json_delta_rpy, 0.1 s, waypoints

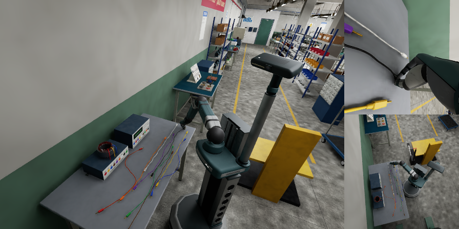R -44 -654 16, -32 -7 -94, 27 -96 -2, 1, tips 15 36 125, 16 60 126, 6 43 74. Base. Camera 698 741 1108, -33 -79 -51, -94 34 8

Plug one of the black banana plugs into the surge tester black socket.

{"arm": {"position": {"x": 11.1, "y": 1.3, "z": 30.0}, "rotation": {"roll": 0.3, "pitch": 0.0, "yaw": 0.5}, "grip": 0.00, "thumb": {"thumb_x": 1.3, "thumb_y": 6.0, "thumb_z": -2.6}, "index": {"index_x": 1.2, "index_y": -6.0, "index_z": -2.5}, "middle": {"middle_x": 0.0, "middle_y": 0.2, "middle_z": -5.2}}, "base": {"forward": -0.1, "left": 0.0, "turn_left": 0.0}}
